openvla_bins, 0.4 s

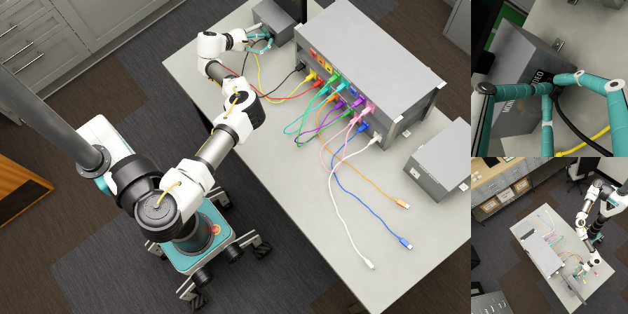R 124 -455 1657, 74 -26 62, -33 67 67, 6, tips 0 -1 194, 15 4 197, -12 3 197. Base. Camera 1428, -15 -36 -92

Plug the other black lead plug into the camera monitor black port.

124 133 129 129 126 129 10 128 128 128 128 128 128 129 128 128 128 128 128
